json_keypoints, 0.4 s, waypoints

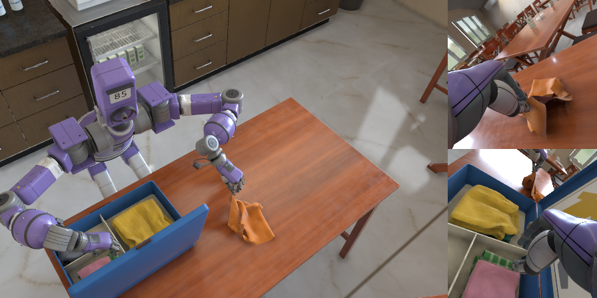R 491 -282 168, 0 -1 -100, 23 97 -1, 30, tips 15 24 124, 21 69 125, 4 69 126, -13 70 122. L 545 252 136, 23 7 -97, -93 -30 -24, 0, tips 15 -40 125, 22 -49 125, 4 -47 126, -13 -47 122. Base. Camera 1219 -365 1486, -50 41 -77, 60 80 3
{"right": {"points": [490.8, -281.2, 288.2, 485.2, -306.2, 168.3, 496.9, -257.6, 168.0], "thumb": [14.6, 24.4, 124.3], "index": [21.1, 69.3, 125.3], "middle": [4.2, 69.3, 125.5], "ring": [-12.9, 69.6, 121.5]}, "left": {"points": [518.1, 244.3, 252.4, 536.1, 249.4, 133.5, 554.6, 255.3, 138.2], "thumb": [14.7, -40.4, 124.7], "index": [21.5, -49.3, 125.4], "middle": [4.3, -47.5, 125.6], "ring": [-12.7, -47.1, 121.8]}, "base": [0.0, 0.0, 0.000]}

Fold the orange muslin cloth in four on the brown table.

{"right": {"points": [487.7, -286.5, 291.6, 484.5, -295.8, 169.4, 500.7, -249.0, 175.7], "thumb": [14.8, 24.7, 124.3], "index": [21.1, 69.7, 125.2], "middle": [4.3, 69.4, 124.7]}, "left": {"points": [514.2, 232.7, 315.1, 542.9, 238.5, 198.3, 561.5, 242.1, 204.7], "thumb": [16.3, -54.6, 119.6], "index": [20.5, -41.5, 121.9], "middle": [4.5, -43.8, 123.5], "ring": [-12.6, -47.8, 121.8]}, "base": [-0.2, 0.2, 0.000]}
